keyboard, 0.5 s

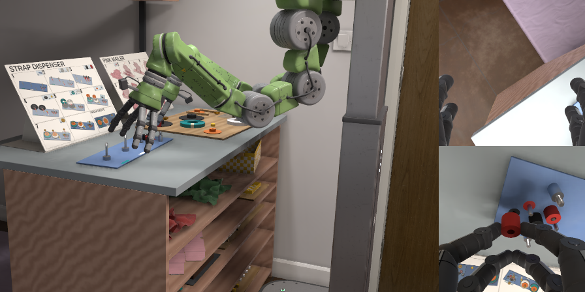R -226 371 1865, -46 89 1, -2 0 -100, 15, tips 19 -16 146, 18 15 146, -18 5 146, -18 -5 146. L -226 317 1329, -38 91 -17, -56 -8 83, 126, tips 18 74 147, 18 -74 147, -18 -74 147, -18 74 147. Base. Camera 449, 1 24 97, 100 -3 0

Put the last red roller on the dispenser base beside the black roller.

R> a14 f16 s28 q7 x15
